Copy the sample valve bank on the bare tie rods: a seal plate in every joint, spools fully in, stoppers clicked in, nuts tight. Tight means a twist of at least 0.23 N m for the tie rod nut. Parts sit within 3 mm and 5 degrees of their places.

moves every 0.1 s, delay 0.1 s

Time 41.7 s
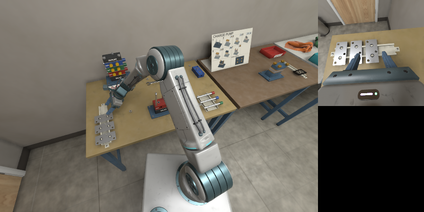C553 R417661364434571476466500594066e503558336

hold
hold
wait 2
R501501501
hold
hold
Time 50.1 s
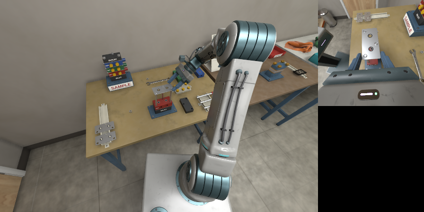C553 R516630383433571476467500594057e549538325

R500500500
hold
R500502500
R500513500
R500526500
R500538500
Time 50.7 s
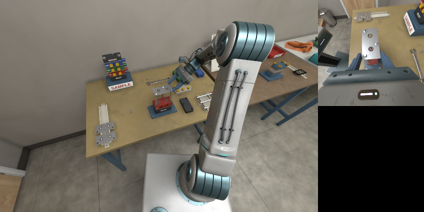C553 R516633383433571477467500594057e549539326

R500543500
R500542500
R500537500
R501527500
R501517500500501500500
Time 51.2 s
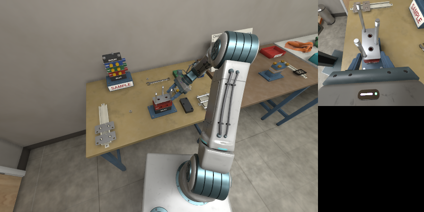C553 R516653383433570476467500594057e551548335

R500507500
hold
R500500500
hold
hold
hold
